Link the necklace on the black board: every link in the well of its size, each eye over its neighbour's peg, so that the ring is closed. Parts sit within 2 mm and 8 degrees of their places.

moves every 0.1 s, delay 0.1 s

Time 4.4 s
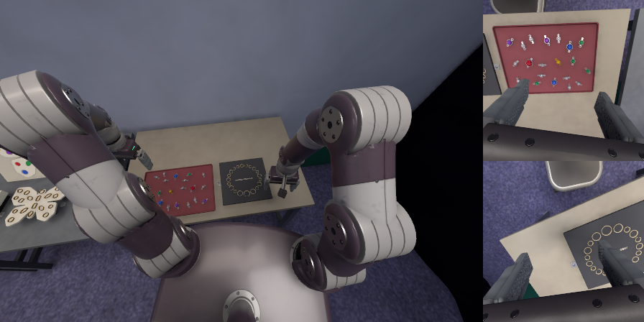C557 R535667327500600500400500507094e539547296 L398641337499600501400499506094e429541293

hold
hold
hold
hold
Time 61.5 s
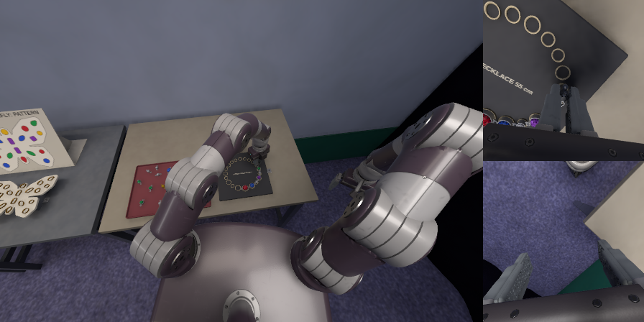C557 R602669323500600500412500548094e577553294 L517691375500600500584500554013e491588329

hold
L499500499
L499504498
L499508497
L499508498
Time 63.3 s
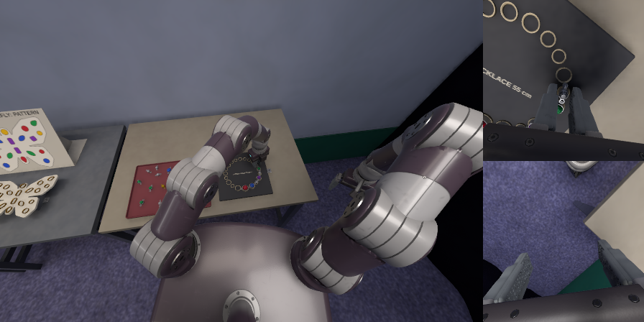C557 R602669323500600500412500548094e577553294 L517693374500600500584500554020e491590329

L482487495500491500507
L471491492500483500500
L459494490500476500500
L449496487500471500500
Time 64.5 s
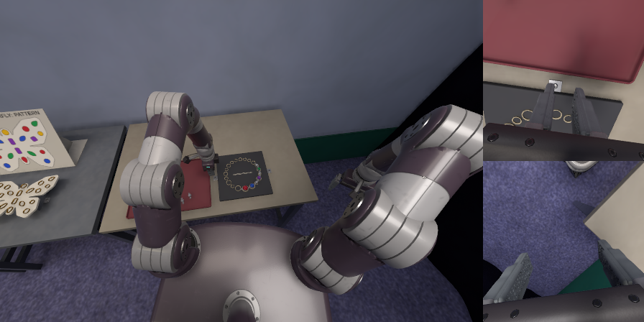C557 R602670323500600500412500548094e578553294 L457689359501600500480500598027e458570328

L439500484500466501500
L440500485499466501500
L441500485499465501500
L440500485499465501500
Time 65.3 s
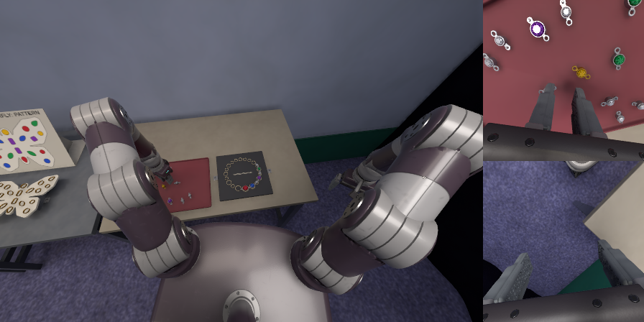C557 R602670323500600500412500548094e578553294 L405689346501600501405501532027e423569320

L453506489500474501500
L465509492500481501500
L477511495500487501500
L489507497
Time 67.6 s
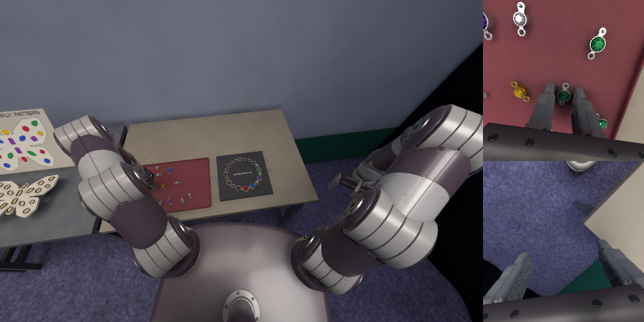C557 R602670323500600500412500548094e578553294 L386698341500600500400500494027e408579317

L500499500500499500488
hold
hold
hold
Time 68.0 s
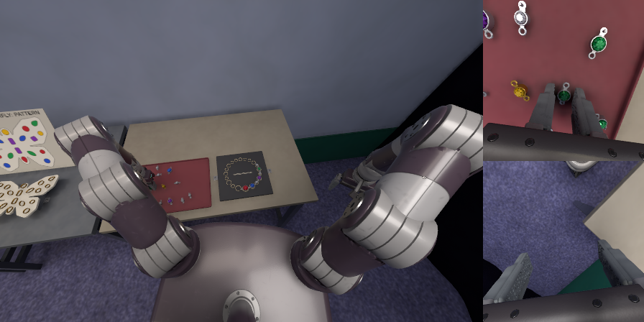C557 R602670323500600500412500548094e578553294 L386698341500600500400500493027e408580317

hold
hold
L500499499500500500497
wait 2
L500491499
L501483499
L508481501500499500500
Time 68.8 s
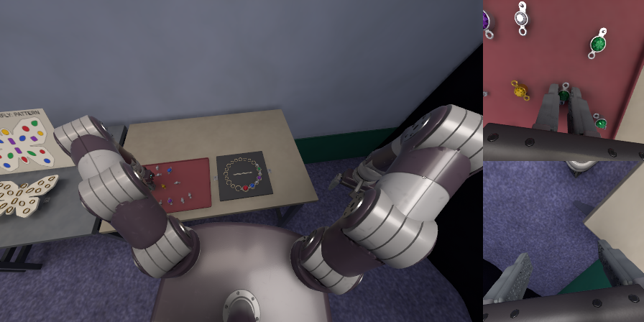C557 R602670323500600500412500548094e578553294 L386697341500600500400500493017e408578316

L517483504500498500496
L528487508500495500500
L539491511500493500500
L549495513500491500505
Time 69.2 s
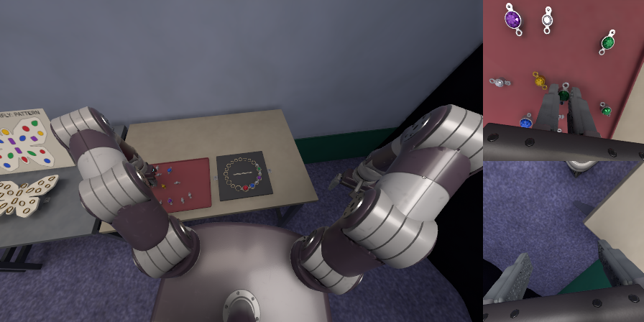C557 R602670323500600500412500548094e578553294 L393690343500600500401500489017e414572317

L555497514500490499500
L558498515500490499500
L558499515500490499500
L558499515500490499500
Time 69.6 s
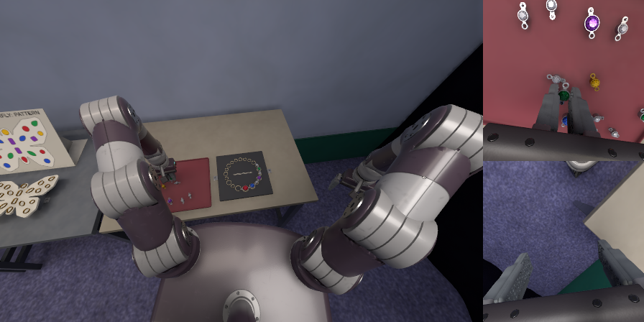C557 R602670323500600500412500548094e578553294 L416688350499600500403499475017e429569322

L558500516500490499500
L558500516501490499500
L557500516501490499500
L557499516500489499500
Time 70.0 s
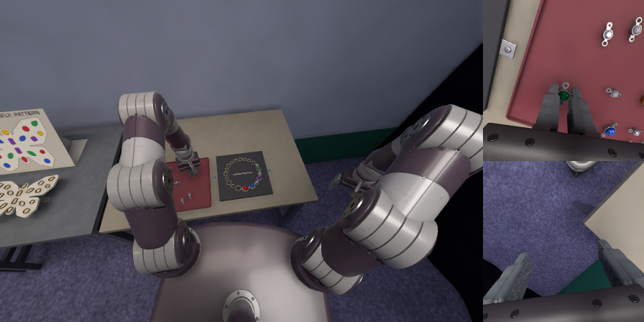C557 R602670323500600500412500548094e578553294 L441688358499600500408499460017e446569327

L558500516500489499500
L558500516501490499500
L557500516501490499500
L557499517501490499500
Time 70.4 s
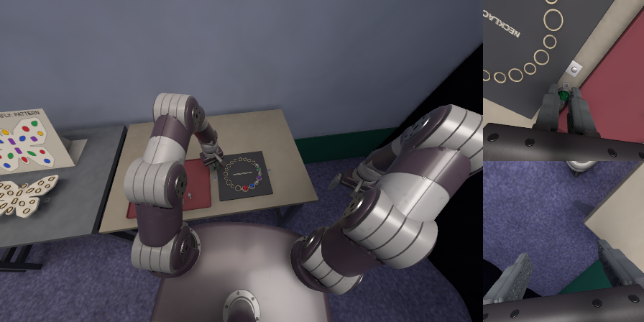C557 R602670323500600500412500548094e577553294 L466688365499600500416499446017e462572329

L558500517500490499500
L558500517500490499500
L556501517501490499500
L551503515501490499500
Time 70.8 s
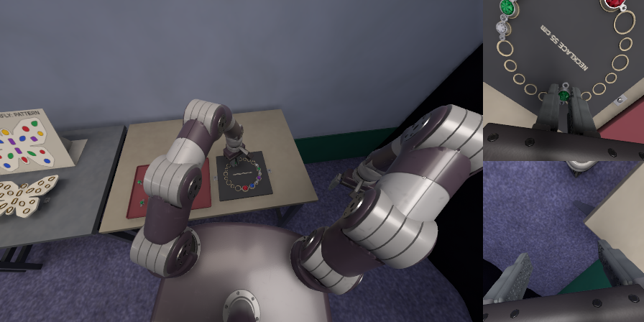C557 R602670323500600500412500548094e577553294 L491688373499600499425499434017e477579330

L544504513501492498500
L532505509501494498500
L520506506501496499500
L510505503
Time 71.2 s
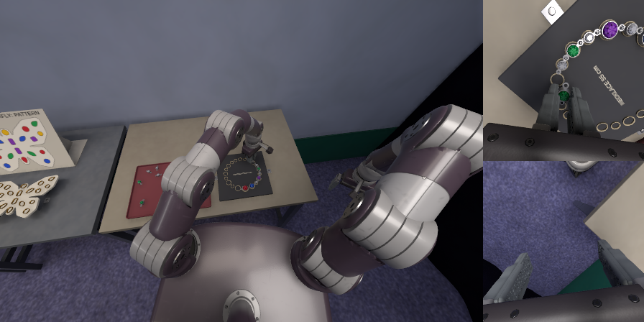C557 R602670323500600500412500548094e577553294 L510690379500600500434500425017e487588331

hold
hold
hold
hold
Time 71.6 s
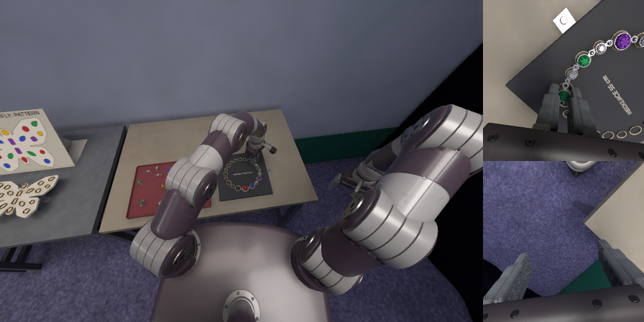C557 R602670323500600500412500548094e577553294 L513691380500600500435500424017e488590332

hold
L498499499
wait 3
L497501498
L496503498
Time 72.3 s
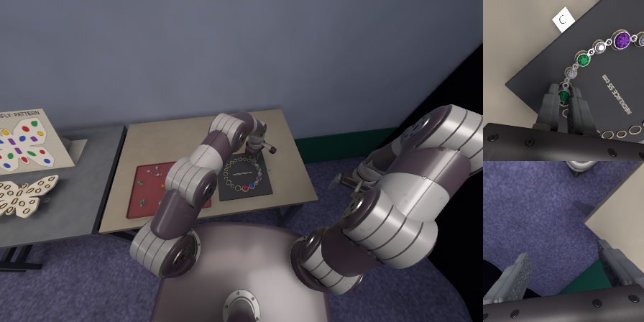C557 R602670323500600500412500548094e577553294 L513691380500600500435500424017e488590332

L497504498
L499506499
L499506499
L499505499
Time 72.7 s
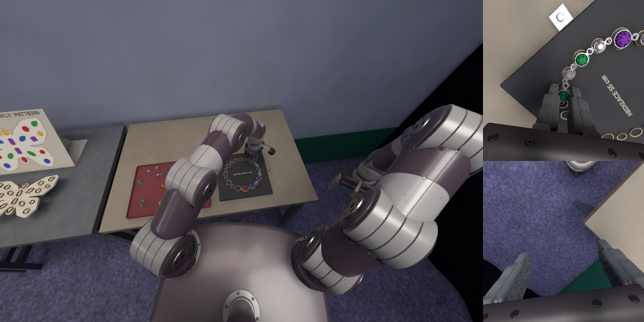C557 R602670323500600500412500548094e577553294 L512694379500600500435500424017e488592332

L499504499
L499502499
L499501499
L499500499500500500515
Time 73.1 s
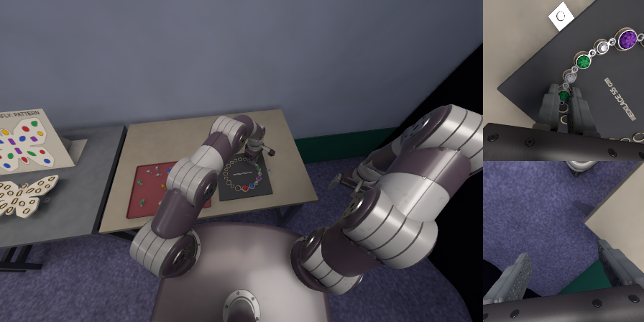C557 R602670323500600500412500548094e577553294 L512696379500600500435500424017e488593332

L499499499500500500507
L499499499500500500496
hold
L499499500500500500497
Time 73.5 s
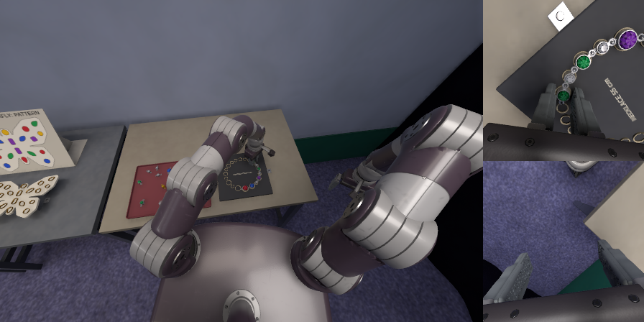C557 R602670323500600500412500548094e577553294 L512696379500600500435500424027e488593332

hold
hold
L499499499
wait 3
L499491499
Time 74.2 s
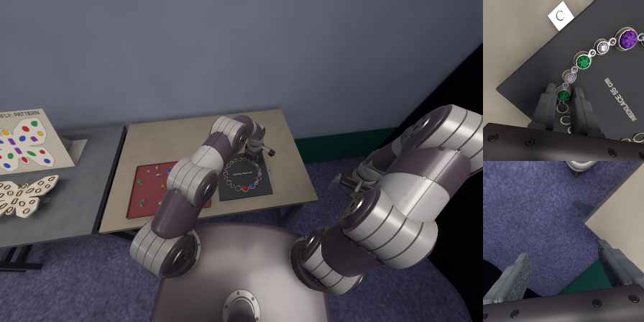C557 R602670323500600500412500548094e577553294 L512696379500600500435500424024e488593332

L498483499
L493483495500501500500
L485488490500502500500
L474492484500504500500
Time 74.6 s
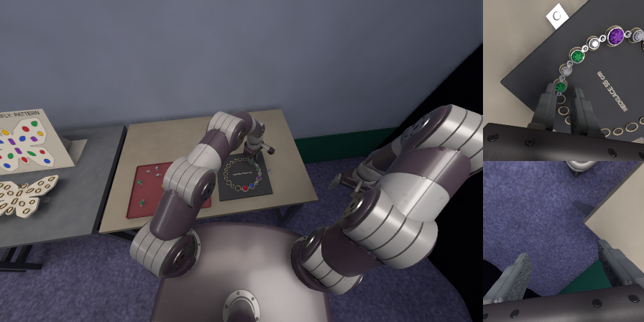C557 R602670323500600500412500548094e577553294 L510690378500600501434500425024e487588331

L465494479499505500500
L457496473499507500500
L452497470500508500500
L449498469500508500500
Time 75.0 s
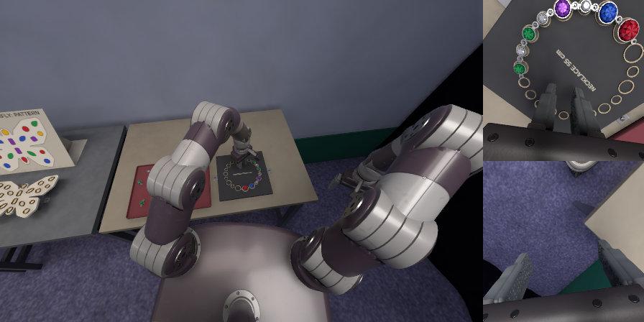C557 R602670323500600500412500548094e577553294 L495689368501600501428501431024e480578329

L448499468499508501500
L449499468499508501500
L450499469499508500500
L449499468499508500500
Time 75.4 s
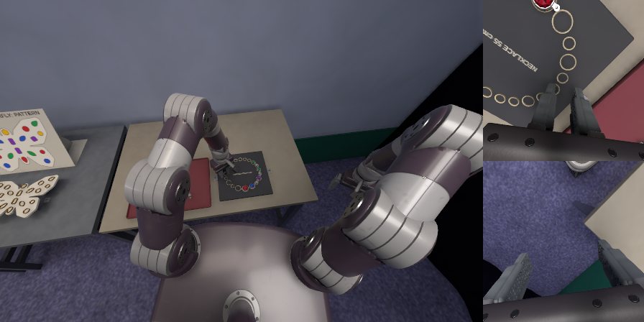C557 R602670323500600500412500548094e577553294 L473688355501600501420501440024e468569325

L449500468499508501500
L449500468500509501500
L450501469500509501500
L454504472499507501500
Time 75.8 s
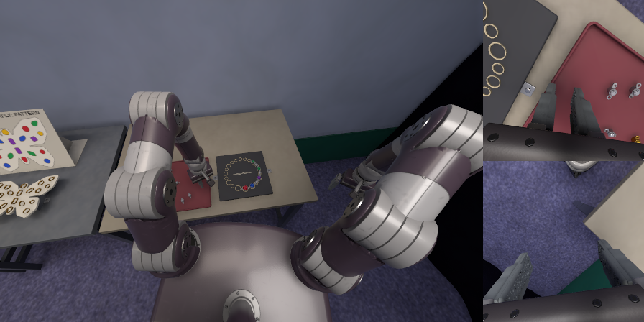C557 R602670323500600500412500548094e578553294 L451688342501600501413501451024e454565322

L461506476499506501500
L471509482500505501500
L481510488500503500500
L491506494
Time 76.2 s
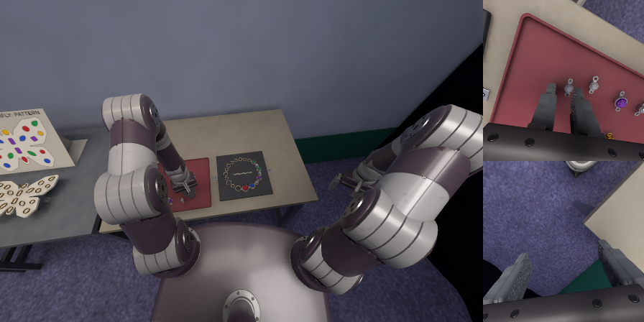C557 R602670323500600500412500548094e578553294 L436692332500600501409500459024e441566320

L497502498
hold
hold
hold
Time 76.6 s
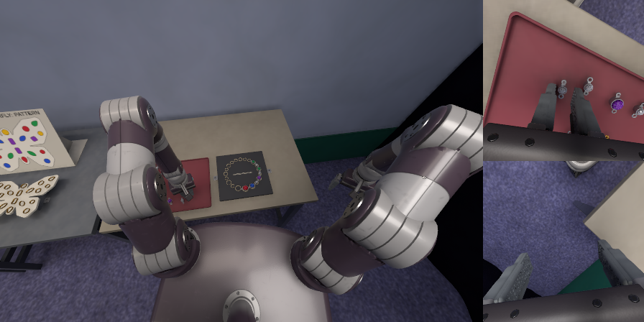C557 R602670323500600500412500548094e578553294 L435693332500600500409500459024e438567320

hold
L499505501500501500500
L499509502
L499510501
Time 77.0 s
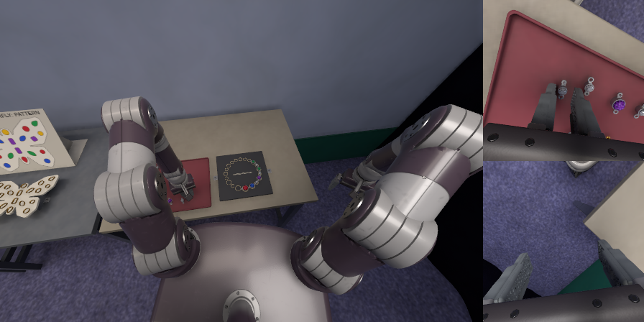C557 R602670323500600500412500548094e578553294 L435695332500600500408500460024e438568321

Re500500499 L499509500e500509500
L500506499e500507498
L500502499e500503498
Re499501500 Le501501498
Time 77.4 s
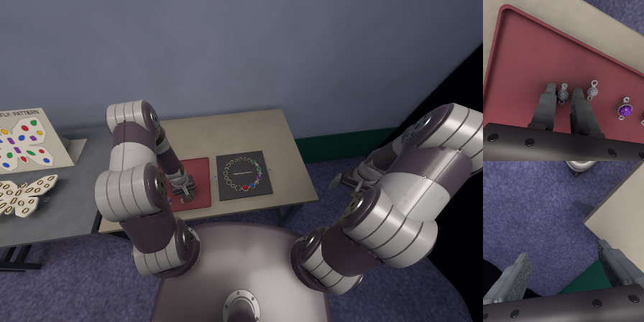C557 R602669323500600500412500548094e578553294 L435697332500600500408500460024e438571322

hold
hold
L500499499500500500487
hold
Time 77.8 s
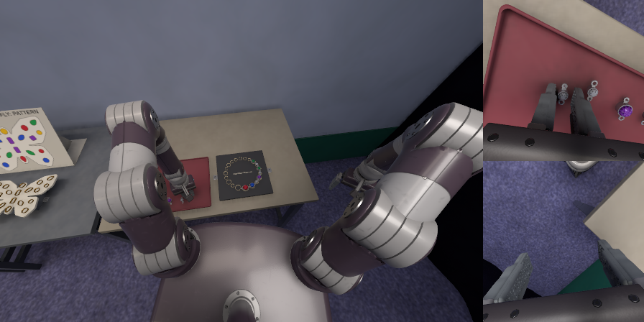C557 R602668323500600500412500548094e577552294 L435697332500600500408500460024e438571321

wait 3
L499500499500500500497
hold
hold
L500491500
L501483500500501500500
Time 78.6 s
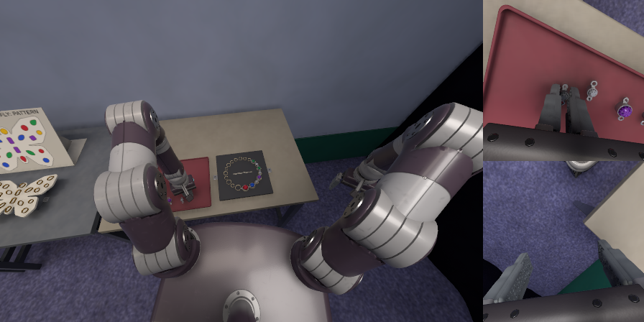C557 R602668323500600500412500548094e577552294 L435697332500600500408500460013e438571321

L506481503500506500500
L512483508500512500496
L522487515500521500500
L531492521500530500500
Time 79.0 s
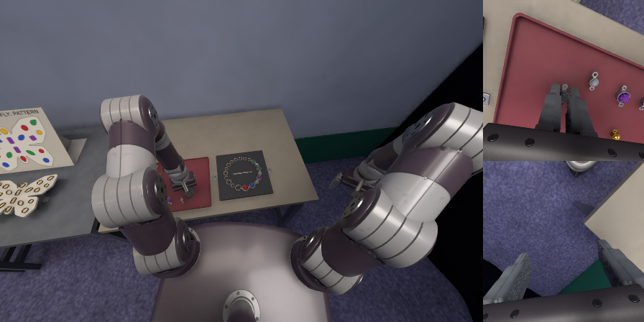C557 R602668323500600500412500548094e577552294 L437690334500600500405500468013e441565318

L539495526500537499500
L544497530500542499500
L546499531500544499500
L546500531500544498500
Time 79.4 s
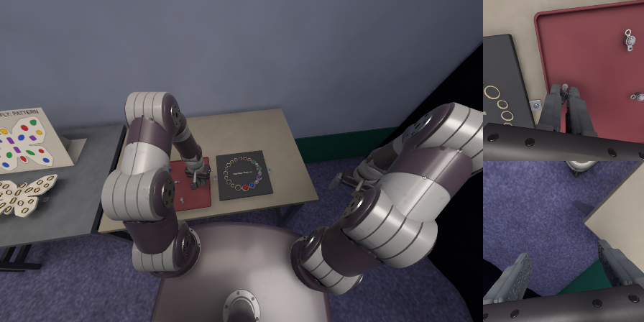C557 R602668323500600500412500548094e577552294 L454687346499600500402499522013e454565321

L547500532500545498500
L547500532500545499500
L547500532501544499500
L547500532501544498500
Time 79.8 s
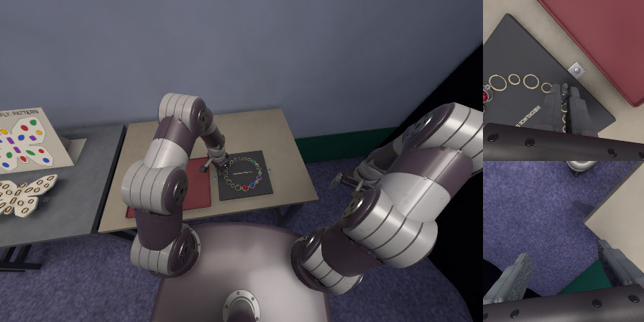C557 R602668323500600500412500548094e577552294 L474687360499600499437500578013e467570326

L546500532500544498500
L546501531500544499500
L541503528501540499500
L535504524501534498500
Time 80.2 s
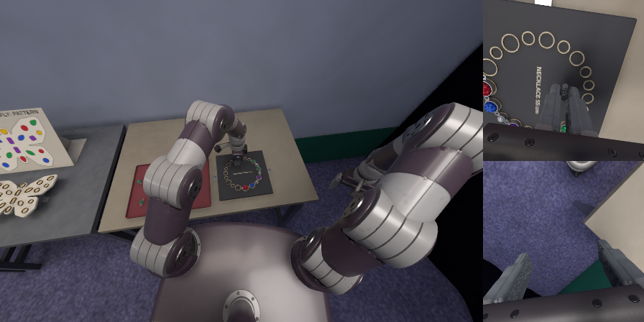C557 R602668323500600500412500548094e577552293 L494687374499600499499501600013e478579330

L526506518501525498500
L516507511501516499500
L507504505501508499500
L502501501
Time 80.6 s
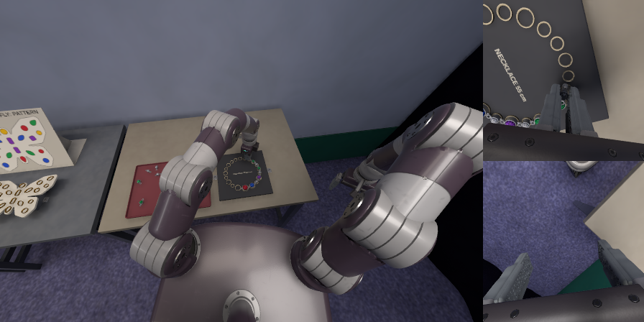C557 R602668323500600500412500548094e577552293 L506689382500600500537500593013e484589333

L500500500500501500500
L499500499
hold
hold
